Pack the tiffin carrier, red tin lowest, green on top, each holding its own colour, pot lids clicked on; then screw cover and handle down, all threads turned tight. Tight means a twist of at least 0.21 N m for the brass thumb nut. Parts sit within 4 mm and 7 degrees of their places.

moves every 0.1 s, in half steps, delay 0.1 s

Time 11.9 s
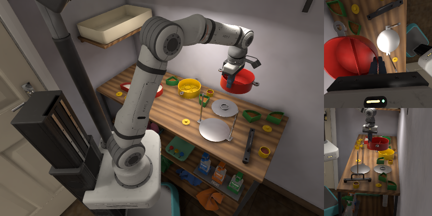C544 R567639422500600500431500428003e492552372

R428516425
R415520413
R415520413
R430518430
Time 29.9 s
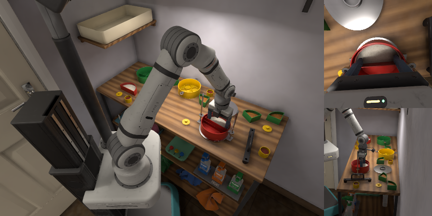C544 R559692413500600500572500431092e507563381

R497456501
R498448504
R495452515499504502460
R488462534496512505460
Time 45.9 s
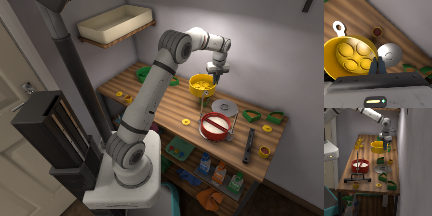C544 R567663461500600500599500517003e505572399

R552456420500436500500
R544456414500438500500
R526456411500444500500
R507458407500452500500
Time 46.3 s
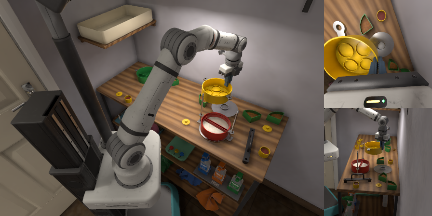C544 R576656446500600500585500553003e507568392

R485458409500464500500
R471462416500476500500
R465470435497488501500
R467482455497496501500
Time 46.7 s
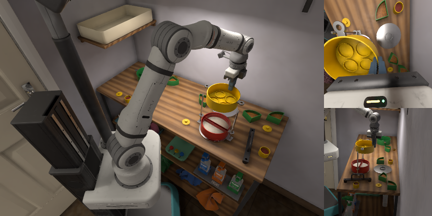C544 R572647427501600501570499572003e499557378

R476492474
R485496485
hold
hold
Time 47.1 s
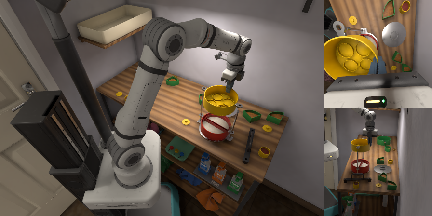C544 R568646423501600500570499572003e495554375

hold
R498514499
R499528497
R501532498
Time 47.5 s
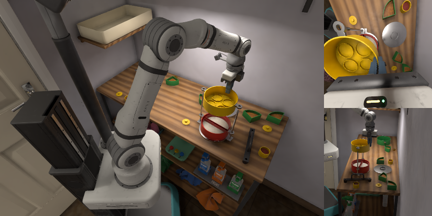C544 R568649423500600500570500572003e496555375

R503522499
R498516499
R498512499
hold
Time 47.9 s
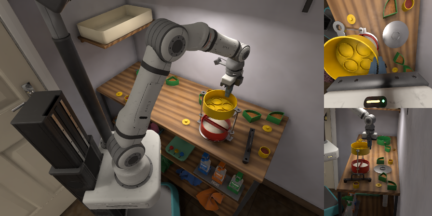C544 R568653423500600500570500572003e497555376

hold
hold
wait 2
R500512500
R500528500
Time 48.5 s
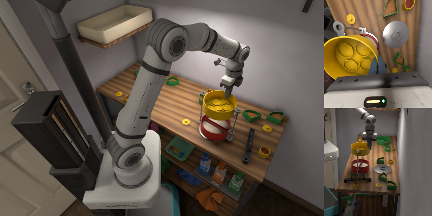C544 R568654423501600500570499572003e498556376

R500552500
R500568500
R500578500
R500576500
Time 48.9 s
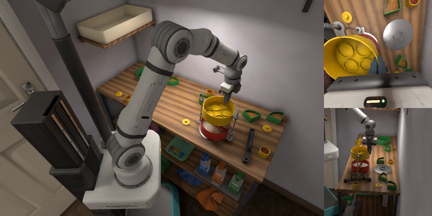C544 R568668423500600500570499572003e502559379

R500560500
R500542500
R500526500
R500516500500500500516
